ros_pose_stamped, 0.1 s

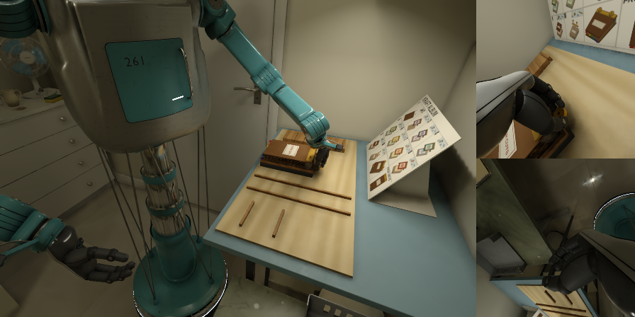R 369 -242 116, 70 72 -2, -4 1 -100, 24, tips 15 27 124, 21 67 125, 5 66 125. L 387 458 51, 0 0 -100, 24 -97 0, 17, tips 15 -29 124, 24 -59 125, 6 -62 125. Base. Camera 741 -268 540, -64 57 -52, 67 74 -1
right_pose: {position: {x: 0.3693, y: -0.2423, z: 0.1159}, orientation: {x: -0.656, y: 0.282, z: -0.250, w: 0.654}}
right_gripper: {position: 0.0242}
right_thumb: {thumb_x: 0.0147, thumb_y: 0.0273, thumb_z: 0.1245}
right_index: {index_x: 0.0215, index_y: 0.0666, index_z: 0.1251}
right_middle: {middle_x: 0.0046, middle_y: 0.0662, middle_z: 0.1253}
left_pose: {position: {x: 0.3872, y: 0.4584, z: 0.0510}, orientation: {x: -0.992, y: -0.123, z: -0.001, w: 0.001}}
left_gripper: {position: 0.0166}
left_thumb: {thumb_x: 0.0153, thumb_y: -0.0291, thumb_z: 0.1240}
left_index: {index_x: 0.0236, index_y: -0.0592, index_z: 0.1251}
left_middle: {middle_x: 0.0062, middle_y: -0.0623, middle_z: 0.1253}
base: {forward: 0.0000, left: 0.0000, turn_left: 0.000}

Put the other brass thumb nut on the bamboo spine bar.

right_gripper: {position: 0.0246}
right_thumb: {thumb_x: 0.0147, thumb_y: 0.0274, thumb_z: 0.1245}
right_index: {index_x: 0.0213, index_y: 0.0670, index_z: 0.1252}
right_middle: {middle_x: 0.0046, middle_y: 0.0656, middle_z: 0.1253}
left_pose: {position: {x: 0.3870, y: 0.4583, z: 0.0537}, orientation: {x: -0.992, y: -0.123, z: 0.000, w: 0.000}}
left_gripper: {position: 0.0018}
left_thumb: {thumb_x: 0.0154, thumb_y: -0.0359, thumb_z: 0.1222}
left_index: {index_x: 0.0230, index_y: -0.0557, index_z: 0.1241}
left_middle: {middle_x: 0.0061, middle_y: -0.0595, middle_z: 0.1241}
